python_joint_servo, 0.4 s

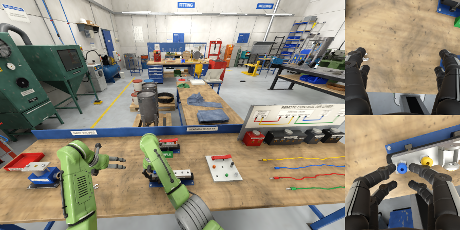R joints -34 15 49 52 68 -157 -156, 498 80 97, 0 0 -100, -23 -97 0, 21, tips 19 -18 147, 18 19 147, -18 19 146, -18 -19 147. L joints 22 -17 71 76 138 143 -153, 516 314 157, 38 -9 -92, 11 -98 15, 126, tips 18 74 147, 18 -74 147, -18 -74 147, -18 74 147. Torso joints 725. Base. Camera 123 -3 733, 84 -5 -54, -6 -100 0
right.servo_j([-0.587, 0.257, 0.860, 0.911, 1.180, -2.737, -2.715])
right.gripper.move(0.021)
right.move_thumb(0.019, -0.018, 0.147)
right.move_index(0.018, 0.019, 0.147)
right.move_middle(-0.018, 0.019, 0.146)
right.move_ring(-0.018, -0.019, 0.147)
left.servo_j([0.388, -0.296, 1.243, 1.323, 2.409, 2.494, -2.671])
left.gripper.move(0.126)
left.move_thumb(0.018, 0.074, 0.147)
left.move_index(0.018, -0.074, 0.147)
left.move_middle(-0.018, -0.074, 0.147)
left.move_ring(-0.018, 0.074, 0.147)
torso.move(0.725)
base.move(0.000, 0.000, 0.000)

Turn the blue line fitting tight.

right.servo_j([-0.587, 0.256, 0.861, 0.910, 1.180, -2.737, -2.713])
right.gripper.move(0.001)
right.move_thumb(0.019, -0.014, 0.147)
right.move_index(0.018, 0.015, 0.147)
right.move_middle(-0.018, 0.014, 0.146)
right.move_ring(-0.018, -0.014, 0.147)
